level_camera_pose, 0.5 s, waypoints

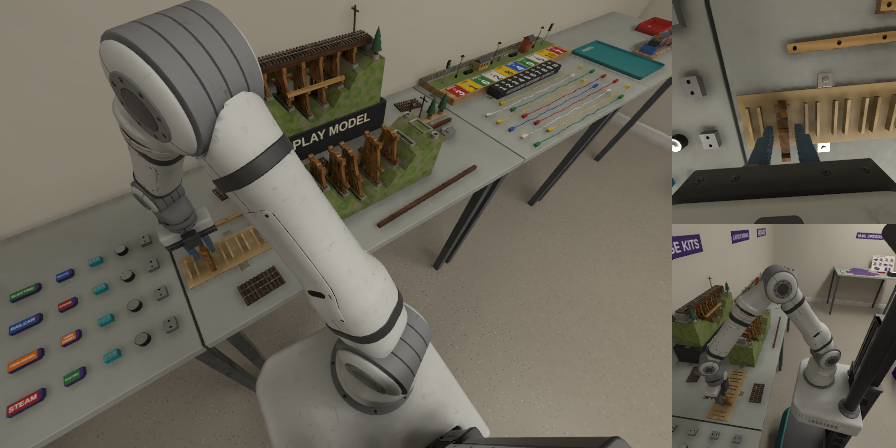R -333 621 378, 1 100 0, 84 -1 54, 28. Base. Head -27 53. Camera 676, 0 80 60, 100 0 0
R417655345501600500584499554028 B500500500 E500500

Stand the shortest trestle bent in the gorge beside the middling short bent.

R417656345501600500584499554007
